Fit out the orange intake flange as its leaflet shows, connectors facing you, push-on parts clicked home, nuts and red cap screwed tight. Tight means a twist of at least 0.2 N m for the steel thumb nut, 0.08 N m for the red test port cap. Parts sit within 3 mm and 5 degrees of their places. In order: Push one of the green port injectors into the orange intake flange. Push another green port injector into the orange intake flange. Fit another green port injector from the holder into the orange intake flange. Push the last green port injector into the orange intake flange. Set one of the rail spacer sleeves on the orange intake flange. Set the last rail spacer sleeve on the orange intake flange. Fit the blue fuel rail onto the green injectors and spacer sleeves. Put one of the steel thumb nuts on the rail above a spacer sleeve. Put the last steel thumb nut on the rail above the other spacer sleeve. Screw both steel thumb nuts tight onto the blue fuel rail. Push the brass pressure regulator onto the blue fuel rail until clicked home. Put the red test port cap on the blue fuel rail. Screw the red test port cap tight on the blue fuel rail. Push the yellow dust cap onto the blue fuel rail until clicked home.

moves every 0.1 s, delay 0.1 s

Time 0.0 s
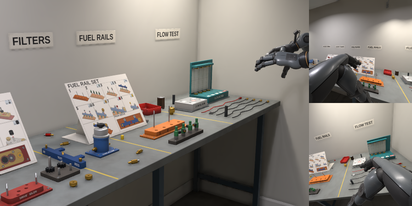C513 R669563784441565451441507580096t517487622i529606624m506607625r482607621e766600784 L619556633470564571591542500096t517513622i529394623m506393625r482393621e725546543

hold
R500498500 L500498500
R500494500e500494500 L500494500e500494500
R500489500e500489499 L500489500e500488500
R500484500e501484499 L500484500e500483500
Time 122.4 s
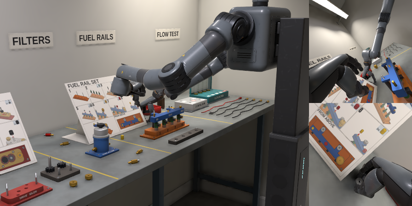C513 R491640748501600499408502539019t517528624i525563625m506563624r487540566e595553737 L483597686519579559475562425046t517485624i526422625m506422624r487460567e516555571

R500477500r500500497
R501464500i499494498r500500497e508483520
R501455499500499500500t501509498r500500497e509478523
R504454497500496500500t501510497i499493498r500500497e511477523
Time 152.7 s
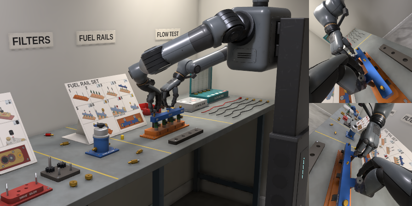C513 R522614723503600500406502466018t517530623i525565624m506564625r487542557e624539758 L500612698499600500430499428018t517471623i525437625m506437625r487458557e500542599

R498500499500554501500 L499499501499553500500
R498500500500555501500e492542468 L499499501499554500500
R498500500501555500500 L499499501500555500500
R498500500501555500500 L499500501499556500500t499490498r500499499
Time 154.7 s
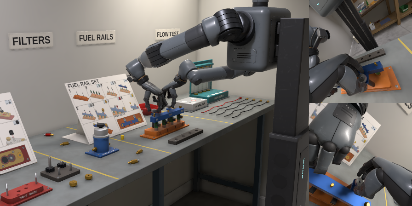C513 R521614723502600500419501558029t516524624i526569625m506569625r487540565e624562743 L499612698499600499401499516029t517476624i526430625m506430624r487460566e503540627

R501499499499446499500 L500500499501446499500e495506445
R501499501499448500500 L500500500501448500500
R500499502499453500500 L501500500501453500500
R500499503499459500500 L501500500501459500500
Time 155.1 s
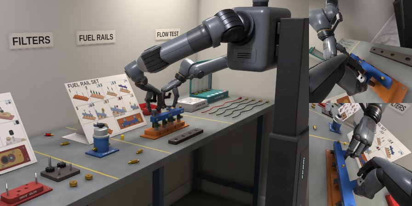C513 R521614722503600500402503481029t517524624i526570625m506569625r487540567e626544756 L499612698499600499420498440029t517476624i526430625m506430624r487460567e500542604

R500499503500462500500 L502501499501462500500e509509470
R499499502500462500500 L502501499501462500500e514516473
R499499500499462500500 L501500500501461500500
R499498499499459500500 L501499501501459500500
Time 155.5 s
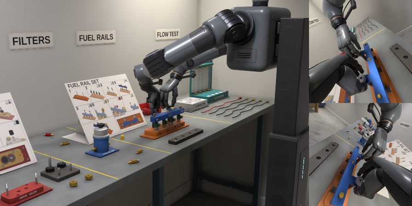C513 R522614723502600501430502429029t517524624i526570625m506569625r487540567e616531759 L500612698499600498469498405029t517476624i526430625m506430624r487460567e503546590

R500499499499453499500 L502500501501454500500e529538491
R499499500500449499500 L501500501500449501500
R499499500500447499500 L500500501500447501500
R499499500500445499500t500505500i500495500m500495500 L500500501500446501500t500496500i499506499m500503500
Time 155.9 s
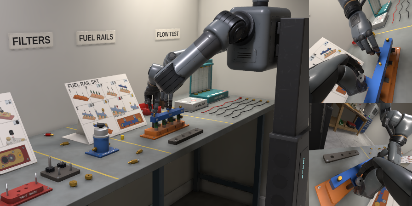C513 R521614723501600500491500400029t517524624i526570625m506569625r487540567e601534752 L500612698500600499536498407029t517476624i526430625m506430624r487460567e514560586

R499499500500445499500t500506500i499494500m500494500 L500500500500445501500t500495500i499507499m500505500
R499499500501445499500t500506500m500494500e459494463 L500500501500444501500t500495500e529525543
R499499500501445499500t500505500i500499500m500494500 L501500501499444501500t500501500i500504500m500505500
R499499501501452499500t500502499i500498499m500498499 L501499501499452501500i500499500m500505500
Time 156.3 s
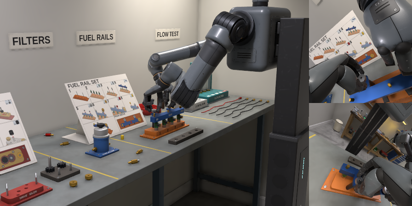C513 R521614723501600498567498426020t517528624i525566625m506564625r487540567e582534738 L500612699501600500593499463022t516473624i525436624m506434624r487460567e529574599

R499500501501472500500t501506498i500495499m500497498r500500499 L501499501499473501500m500505500
R500500501501498500500t501509497i499493498m500496497r500500497 L502499500499498501500t501495499i500502500m500500499
R501499501501527500500t500509497m500494497e508499511 L501500500499526500500t501491498i500504499m500502498r500500498e486495475
R501500501501547500500t500509498i499493498r500500497 L501500500499547500500t501489498i500505499m500503498r500500497
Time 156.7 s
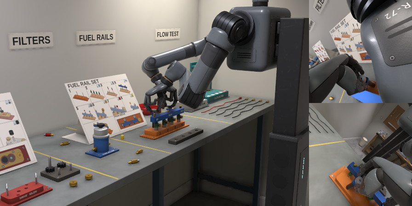C513 R521614724502600498591498460018t517530623i525565625m506564625r487540566e576533732 L500612699500600500600500504022t517474624i525435625m506436625r487460567e535577610

R500500500501554500500t501510498r500500497 L501500499500554500500t500491498m500504499e472482451
R500499500500556500500r500500497e538503536 L500500499500555500500t500490498i500504499m500504499r500500497
R500499500499556500500r500500497 L500500499500556500500i500505499r500500497
R500499500499555500500e548499533 L500500499501555500500r500500497
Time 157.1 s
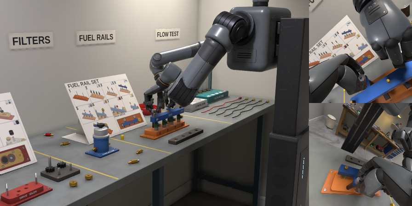C513 R521614723502600500540499408018t516530623i525564625m506564624r487540562e588534744 L500612699500600498576499435019t518472623i525437625m506437624r487460564e523570593

R500499500500555501500t502510497r500501497 L500500499501554499500r500500497
R500499500500553501500 L499499499500552499500t499490497r500500497
R500499501499546501500 L499500499500546499500i500506498m500505498
R500500501499541501500r500501498e528489513 L498500499500541499500r500499498
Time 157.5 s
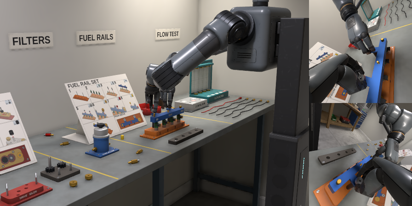C513 R521614723503600501461502408018t516530623i525564625m506563624r487541558e608533756 L500612698499600498505499400018t517471624i525437625m506436624r487460560e508553586

R500500500499539501500e524494509 L498500499500538500500
R500500500499539501500e527511503 L498500500500538500500
R500499500500539501500 L498499500500538499500r500499499
R500500499500540501500 L499499500500541499500
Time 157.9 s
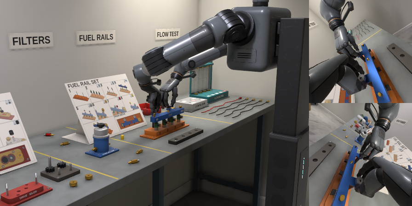C513 R522614723503600500416502446018t516530623i525565625m506564624r487542556e620533759 L500613698499600499449498414018t517471623i525436625m506436624r487459558e500542594

R499500499500545501500 L499499501500546500500
R499499499500551501500 L499499501500551500500t499491498r500499499
R499499499500555501500 L499499501500554500500
R498499500500556501500 L499499501500556500500
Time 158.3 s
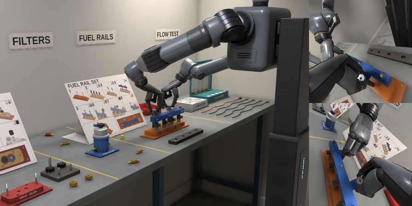C513 R521614723503600499401503510018t516530623i525564625m506564624r487542556e628550752 L499612698499600500406499465018t517471623i525436625m506436624r487458557e500542611

R498499500501556501500e477535464 L499499502500556500500
R498499500501555501500 L500500502499555500500
R498499500501555500500 L500500502499555500500
R499498500501549500500t502507498i500497499m500497499r500501500e465517462 L500499502499549500500t500494499i500504499m500503499e511491529
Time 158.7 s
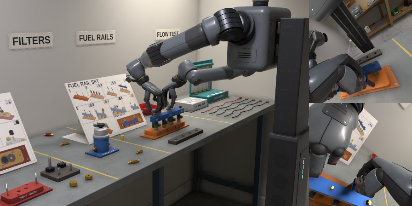C513 R521614723501600499440502580018t516529623i525563624m506563624r487542556e620566737 L499612698500600500411500545018t517471623i525437624m506436624r486457556e505539633

R499498500501528500500t501502500i500499500m500499500r500501500 L501498502500529500500t500499500i500501500m500501500
R499497500501510500500t501500500i500501500m500501500r500499500 L501497501500510501500t500501500i500499500m500499500
Rt500499500i500502500m500502500r500499500 Lt500501500i500499500m500498500
Rt500499500i500503500m500502500 Lt500502500i500498500m500498500
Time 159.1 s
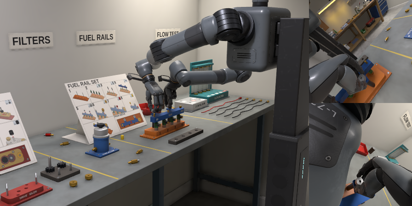C513 R520613723501600499482501598021t516527624i525564625m506564625r487542556e610570727 L499612698500600500440500580021t517472624i525435625m506435625r486457556e508536640

Rt500498500i500503500m500503500 Lt500502500i500498500m500497500
Rt500497500i500503500m500503500 Lt500503500i500497500m500497500
Li500497500r500501502
R500500499500489500500t501499500i500502500m500502500r500499503 L500501500500490500500r500501505
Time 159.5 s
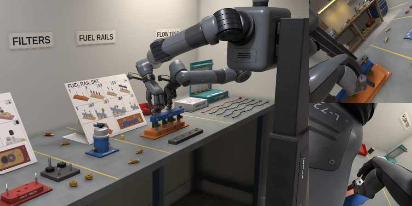C513 R520613723501600500482501598026t515525624i525568625m506567625r487542556e610570727 L499611698500600500440500580026t517475624i525432625m506432625r486457556e508536640

R500501499500468500500r500499505 L500501500500468500500m500499500r500502506
R501501500500452500500r500499508e533482538 L501501499500452500500r500502506
R502500500500446500500m500501500 L501501499500446499500r500501505
R502500499499445500500r500500505 L500500499501445499500r500500504e486508453
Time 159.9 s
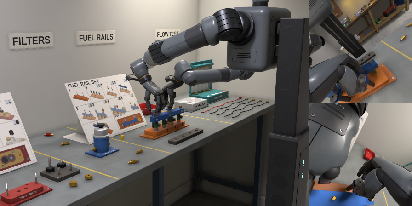C513 R520614723502600500444501583028t516524624i526569625m506569625r487540561e618566736 L499612698499600500413499549029t517476624i526431625m506431625r487460562e505538635

R501500499499445500500 L500500498501445500500
R501499499500445500500e511459533 L500500498500446500500
R501499500499446500500 L500500499501447499500
R501500501499450500500 L500499500501449499500e500502450
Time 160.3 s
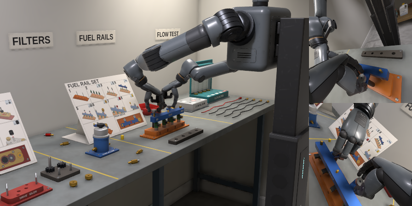C513 R521614723502600500401502514029t516524624i526569625m506570625r487540566e628552751 L499612698499600499405498469029t517476624i526431625m506431625r487460566e500542613

R500499502499457500500 L501500499501456500500
R500499503499462500500e476463510 L501500499501461500500
R500499503499463500500 L502501500501463500500e509510471
R500499501500463499500 L502500500501463500500e514518475
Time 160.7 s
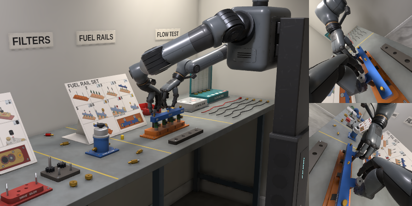C513 R521614723502600500414502449029t516524624i526569625m506570625r487540566e620533759 L499612698499600499446498416029t517476624i526431625m506431625r487460566e500542595

R500499499500463499500 L501500500501463500500
R500499499499459499500 L501500500501460500500
R499499500499453499500 L502500501500454500500
R499499499499449499500 L501500501500449501500
